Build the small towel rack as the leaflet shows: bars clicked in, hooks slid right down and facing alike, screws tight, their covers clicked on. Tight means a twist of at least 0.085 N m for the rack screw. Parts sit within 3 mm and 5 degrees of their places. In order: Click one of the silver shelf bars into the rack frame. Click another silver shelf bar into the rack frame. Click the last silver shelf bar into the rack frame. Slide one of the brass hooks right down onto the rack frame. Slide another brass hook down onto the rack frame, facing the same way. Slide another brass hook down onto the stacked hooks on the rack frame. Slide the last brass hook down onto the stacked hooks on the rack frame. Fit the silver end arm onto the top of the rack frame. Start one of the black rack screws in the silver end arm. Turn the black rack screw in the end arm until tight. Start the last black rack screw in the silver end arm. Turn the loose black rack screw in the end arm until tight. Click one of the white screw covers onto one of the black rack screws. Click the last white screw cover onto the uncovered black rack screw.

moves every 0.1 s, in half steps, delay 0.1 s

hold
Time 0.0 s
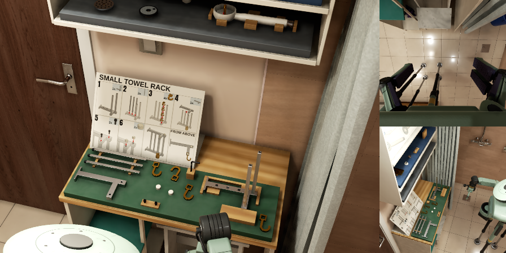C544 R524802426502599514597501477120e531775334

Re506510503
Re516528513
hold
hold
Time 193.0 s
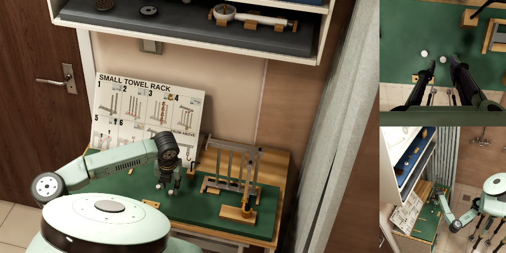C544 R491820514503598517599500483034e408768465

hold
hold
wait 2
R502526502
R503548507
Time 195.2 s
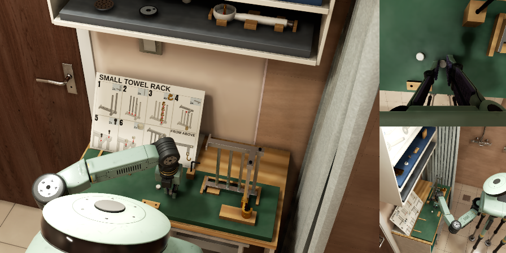C544 R492825514503598517598500482016e408771466

R533406422498518502500
R546408420498520502500
R558406433498522502500
R574408460498522502500
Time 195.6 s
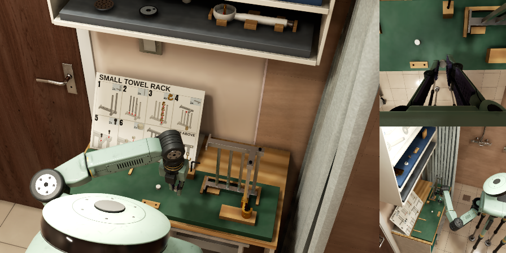C544 R498805501505598517596501472016e411761465

R588410484498522500500
R601410505498522500500
R605412518500522500500e610470555
R607410524502520500500e622482557
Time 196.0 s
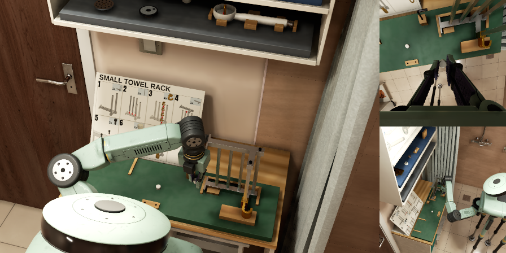C544 R516786497506599515590501457016e426750471

R609412526502520500500e625476541
R607414526502520500500
R607424526502520500500
R610458533502518498500
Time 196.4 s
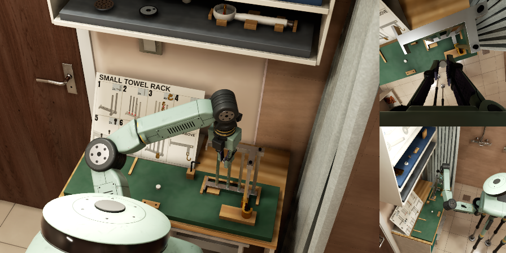C544 R538767502508599514583501444016e452744480

R607496538503514496500
R581522538503508496500
R548526530501504496500
R521518518
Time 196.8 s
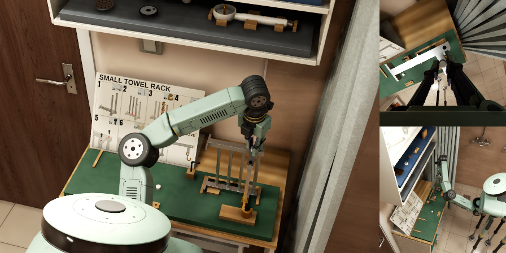C544 R558763508510599513577501436016e473742482

R507510509
hold
R500502502
hold
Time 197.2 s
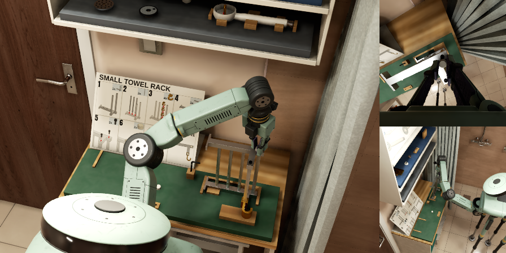C544 R561766511511599513576500435016e475744483

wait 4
R502500502
R505500505
R507502507
R507502509
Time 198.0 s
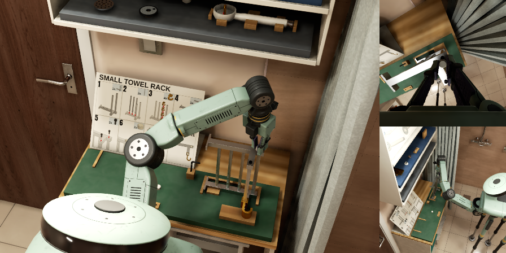C544 R562766512511599513576500435016e476744483

R505502509
R505500509
R505504507502500500500
R504508503
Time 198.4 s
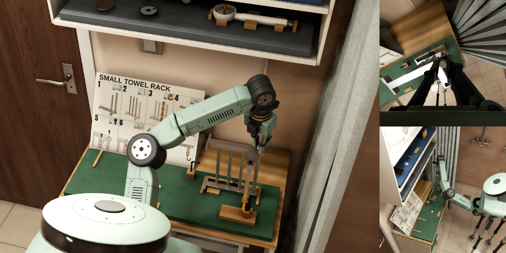C544 R563766513511599513576500435016e477744483

R502510500
R500510500
R500510500
R500510500
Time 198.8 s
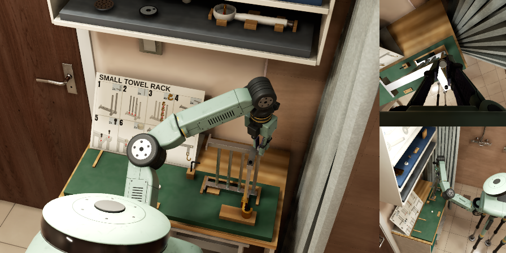C544 R563768514511598514576501435016e477745483

R500512500
hold
hold
R502502500500500500500
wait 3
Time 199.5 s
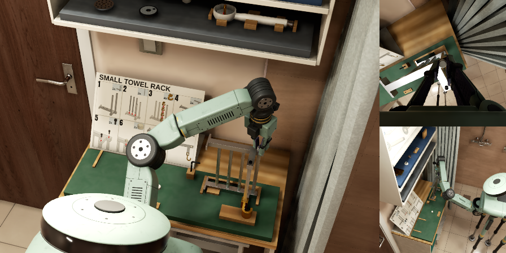C544 R563768514511598514576501435016e477745483

R500500500
hold
hold
hold
R500500500500500500514
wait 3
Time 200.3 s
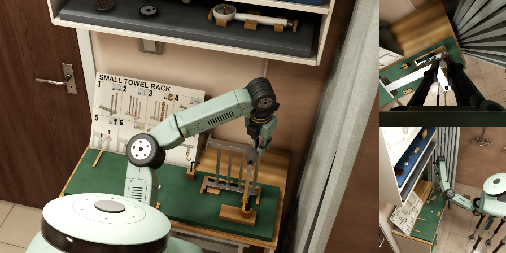C544 R563768514511598514576501435021e477745483

hold
hold
R498488498498500500500
R491474494500498498504
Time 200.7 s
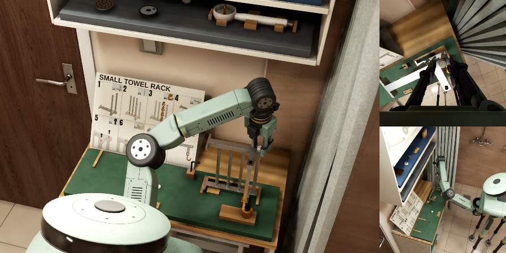C544 R563768514511598514576501435030e477745483

R456464486514488486500e433502501
R416460480527478472500e366510500
R391460476535472461500e328516483
R387468473535472459500
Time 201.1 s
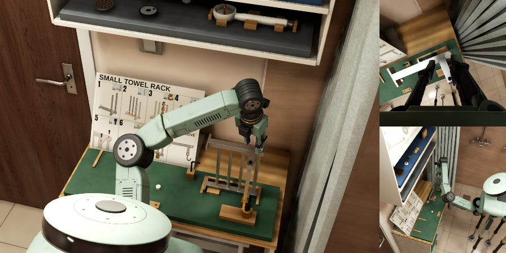C544 R554762511519595525581499442034e463745483

R389490473530476465500
R396514481523480473500
R403546488519484483500
R412570493513486492500e402572469
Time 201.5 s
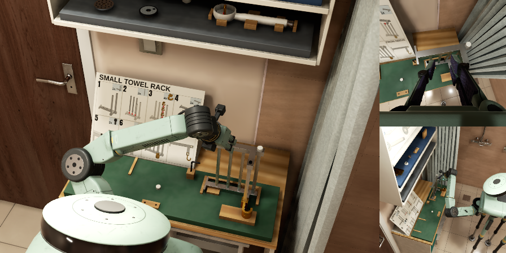C544 R531759506535579550589489456034e429752475

R415592498511488498500e413576465
R419600501508490503500e415562449
R420604503505492507500e422558442
R422600505501490506500
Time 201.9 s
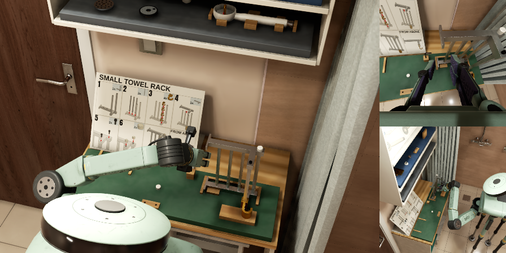C544 R515774505534573560592489462034e410767466

R429594510495490507500
R435588515487488508500
R438584522476486510500
R440578529468486511500
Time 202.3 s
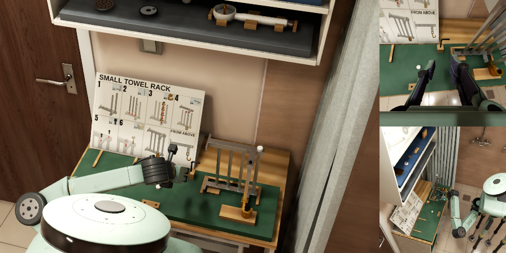C544 R498796507525575561595493469034e398779456

R445570535457484513500
R449566540451480516500
R452562543450478518500
R457556539454480519500
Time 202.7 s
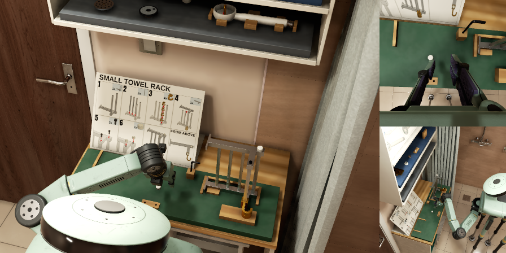C544 R487812514512591539598494483034e399781458

R471536528469486513500
R488514512487494506500
hold
hold
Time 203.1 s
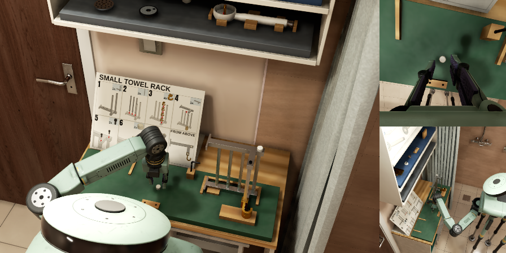C544 R480820520501599517600500493034e404779464

hold
hold
hold
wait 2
R501526504
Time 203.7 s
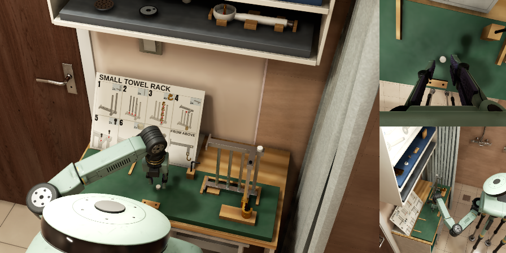C544 R480820520501598517600500493034e404779464

R501550506
R501546506
R500518502
hold
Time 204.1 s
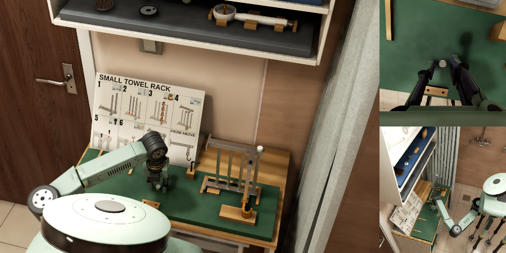C544 R480827521501599517600500493034e404782464

R500500500500500500475
hold
hold
hold
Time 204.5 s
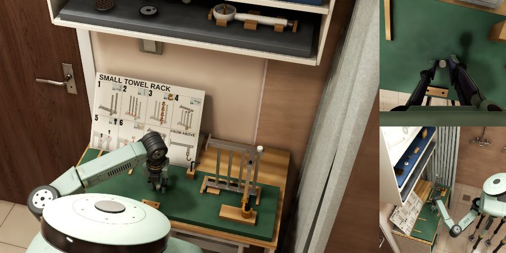C544 R480827521501598517600500493024e404782464

hold
hold
hold
hold
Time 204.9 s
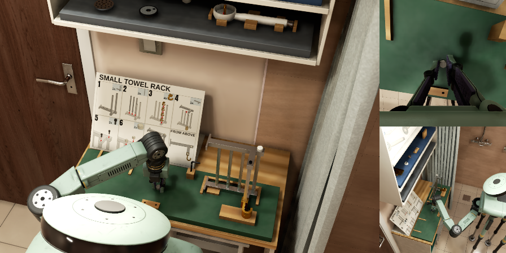C544 R480827521501598517600500493016e404782464

hold
hold
R507464497
R515428492500502498500e513470508
R536406480e524454516
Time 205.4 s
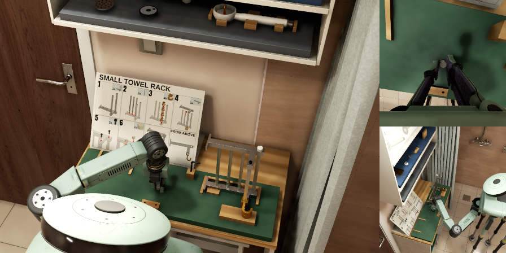C544 R480827521501599517600500493016e404781464

R558404467498504498500e533420512
R573406464498508498500e544408514
R582406461498512498500
R586414460498518500500
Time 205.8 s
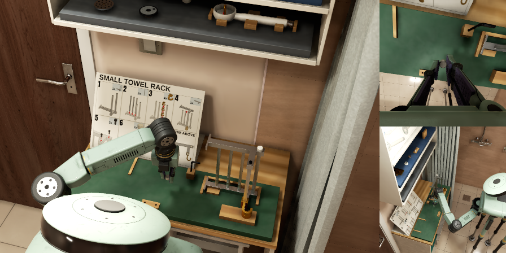C544 R491805515503598517599499490016e410767467

R592420461498522500500
R596424461498526500500e577464539
R598426460500526500500e584470541
R598428460502528502500e590464533
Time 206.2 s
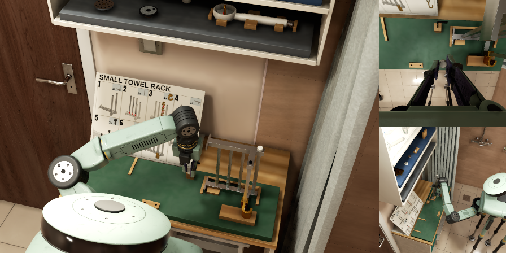C544 R510788507506599515597498475016e424756474

R596428461502528502500
R600426460500528500500
R597432464502528500500
R604444473502536500500
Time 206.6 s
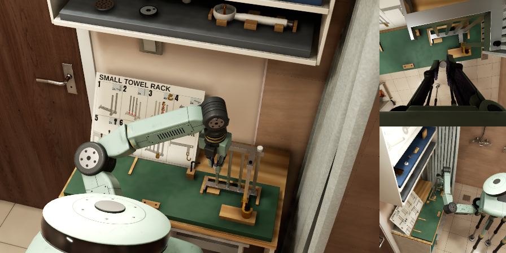C544 R531772499507599515590500457016e444747479

R602464487502542498500
R575490502500532498500
R542510513500516498500
R516514513
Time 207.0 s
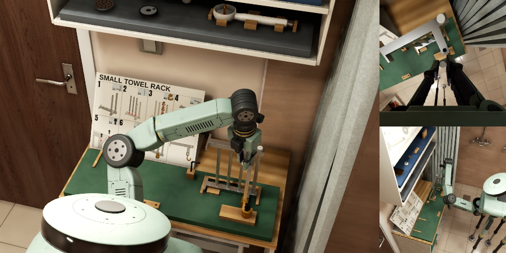C544 R550764495510599513576501435016e463743481

R505508509
R501502504
hold
hold
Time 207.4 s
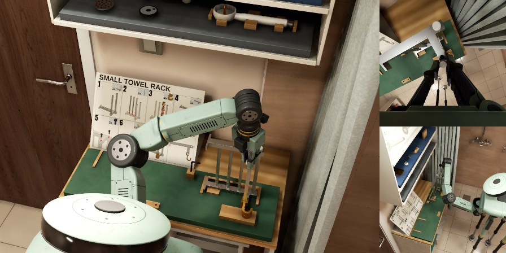C544 R553766497511599513575500434016e464744482

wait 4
R502500502
R503502505
R505502509
R507502509
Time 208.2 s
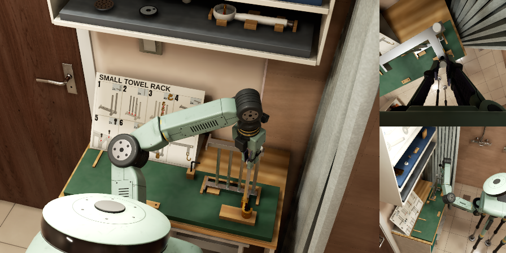C544 R553766498511599513575500434016e464744482

R507500509
R507502507
R503504507
R502508502
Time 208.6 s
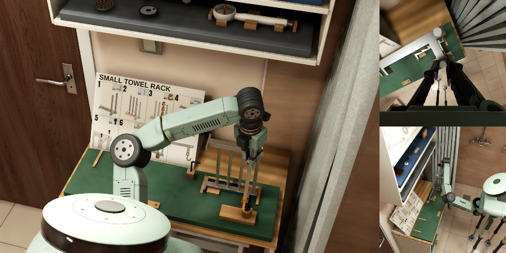C544 R554766499511599513575500434016e466744482

R500510502
R500510500
R500510500
R500510500
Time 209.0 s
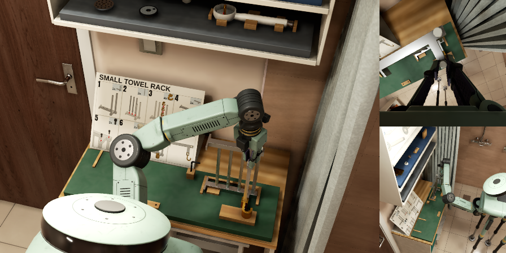C544 R554768500511599513575500434016e466745483

R500512500500500500500
hold
R500500500
hold
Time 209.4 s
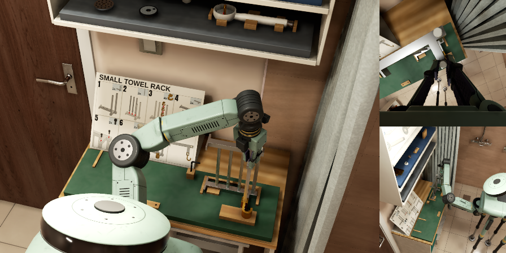C544 R554768500512598514575500434016e465745483

hold
hold
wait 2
R500500500500500500514
hold
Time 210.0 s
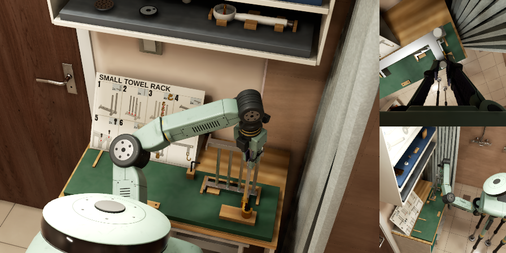C544 R554768500511598513575500434016e465745483

hold
hold
hold
hold
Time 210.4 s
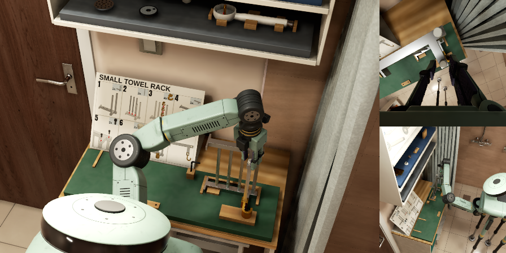C544 R554768500511598513575500434030e465745483

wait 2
R497486495500500498530
R492472488505500495500
R475468469521500481500e444504495
R459472453538500468500e405526500
R448472445545500459500e384534493
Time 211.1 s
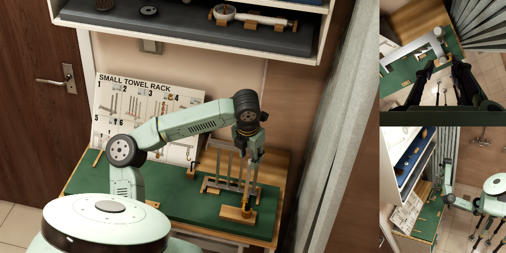C544 R553765498514598516575500434040e461744482

R449470443548500455500e382532480
R449472441550500456500e389534473
R452474445545500461500e409536477
R468482462529502474500e444528485
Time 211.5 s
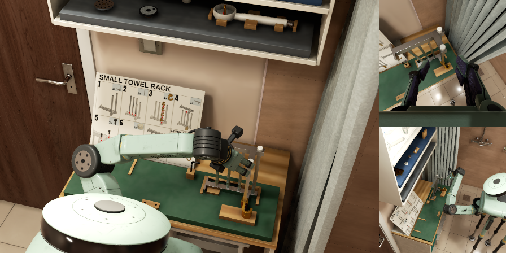C544 R542758485544575550575500434060e437751478

R487492484512502488500
hold
hold
hold
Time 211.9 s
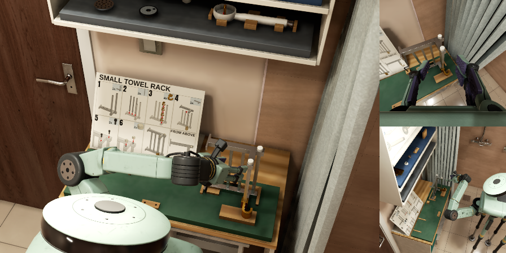C544 R537756480553561559575500434060e429755476

hold
hold
hold
hold
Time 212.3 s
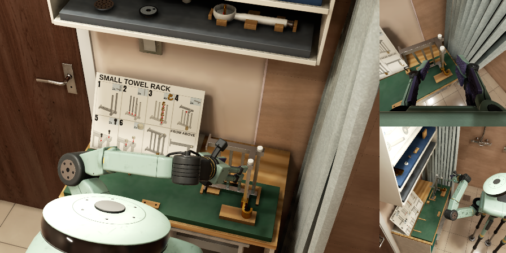C544 R537756480553561559575500434060e429755476

hold
hold
hold
hold
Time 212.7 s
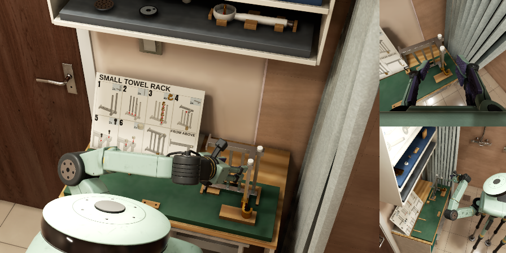C544 R537756480552561559575500434060e429755476

done
